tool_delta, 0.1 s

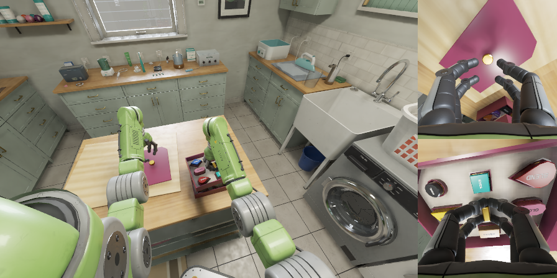R 19 641 440, 0 100 0, -96 0 -26, 0, tips 19 -6 143, 18 6 144, -18 12 146, -18 -13 146. L -324 635 507, 0 100 0, 48 0 88, 31, tips 18 24 147, 18 -23 147, -18 -23 146, -18 23 147. Base. Head 15 45. Camera 742, -1 72 70, 100 1 0

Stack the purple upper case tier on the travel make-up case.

R501500500500499504500t499506497i500488493m500482491r500519491 L500500500500500500501t500500500i500500500m500500500r500500500 B500500500
